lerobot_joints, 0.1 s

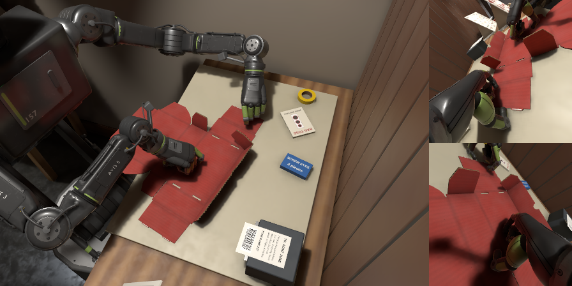R joints 59 3 -79 99 32 -82 54, 406 138 10, -3 -2 -100, 83 56 -4, 27, tips 16 17 106, 16 76 106, 6 44 74, -10 40 66, -21 39 59. L joints 25 50 -3 76 92 -86 -68, 476 391 15, 9 -18 -98, -45 87 -20, 29, tips 15 -16 107, 16 -77 108, 6 -44 74, -9 -40 66, -21 -39 60. Torso joints 356. Base. Camera 809 -256 895, -34 47 -81, 84 54 -3
{"right_j1.pos": 59.2, "right_j2.pos": 3.4, "right_j3.pos": -78.7, "right_j4.pos": 99.3, "right_j5.pos": 32.0, "right_j6.pos": -82.0, "right_j7.pos": 54.0, "right_grip.pos": 28, "right_thumb_x.pos": 16.0, "right_thumb_y.pos": 17.3, "right_thumb_z.pos": 106.5, "right_index_x.pos": 16.5, "right_index_y.pos": 75.8, "right_index_z.pos": 105.8, "right_middle_x.pos": 6.2, "right_middle_y.pos": 43.6, "right_middle_z.pos": 74.1, "right_ring_x.pos": -9.7, "right_ring_y.pos": 39.8, "right_ring_z.pos": 66.2, "right_little_x.pos": -21.4, "right_little_y.pos": 39.2, "right_little_z.pos": 59.4, "left_j1.pos": 24.6, "left_j2.pos": 49.5, "left_j3.pos": -2.8, "left_j4.pos": 75.6, "left_j5.pos": 92.3, "left_j6.pos": -85.9, "left_j7.pos": -68.1, "left_grip.pos": 31, "left_thumb_x.pos": 15.3, "left_thumb_y.pos": -15.9, "left_thumb_z.pos": 106.9, "left_index_x.pos": 15.9, "left_index_y.pos": -77.0, "left_index_z.pos": 107.9, "left_middle_x.pos": 6.3, "left_middle_y.pos": -43.6, "left_middle_z.pos": 74.1, "left_ring_x.pos": -9.5, "left_ring_y.pos": -40.0, "left_ring_z.pos": 66.2, "left_little_x.pos": -21.3, "left_little_y.pos": -38.7, "left_little_z.pos": 59.5, "t1.pos": 355.6, "forward.pos": 0.0, "left.pos": 0.0, "turn_left.pos": 0.0}

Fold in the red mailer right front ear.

{"right_j1.pos": 58.5, "right_j2.pos": 3.1, "right_j3.pos": -79.5, "right_j4.pos": 97.5, "right_j5.pos": 32.9, "right_j6.pos": -81.8, "right_j7.pos": 53.2, "right_grip.pos": 36, "right_thumb_x.pos": 15.5, "right_thumb_y.pos": 16.6, "right_thumb_z.pos": 106.6, "right_index_x.pos": 15.4, "right_index_y.pos": 88.8, "right_index_z.pos": 112.0, "right_middle_x.pos": 6.3, "right_middle_y.pos": 43.3, "right_middle_z.pos": 74.2, "right_ring_x.pos": -9.7, "right_ring_y.pos": 39.9, "right_ring_z.pos": 66.1, "right_little_x.pos": -21.2, "right_little_y.pos": 39.2, "right_little_z.pos": 59.3, "left_j1.pos": 24.7, "left_j2.pos": 49.4, "left_j3.pos": -2.7, "left_j4.pos": 76.8, "left_j5.pos": 92.6, "left_j6.pos": -85.8, "left_j7.pos": -66.8, "left_grip.pos": 28, "left_thumb_x.pos": 17.5, "left_thumb_y.pos": -17.6, "left_thumb_z.pos": 105.6, "left_index_x.pos": 15.7, "left_index_y.pos": -77.1, "left_index_z.pos": 107.9, "left_middle_x.pos": 6.3, "left_middle_y.pos": -43.1, "left_middle_z.pos": 74.0, "left_ring_x.pos": -9.5, "left_ring_y.pos": -40.0, "left_ring_z.pos": 66.3, "left_little_x.pos": -21.0, "left_little_y.pos": -38.6, "left_little_z.pos": 59.4, "t1.pos": 355.1, "forward.pos": -0.2, "left.pos": 0.0, "turn_left.pos": 0.0}
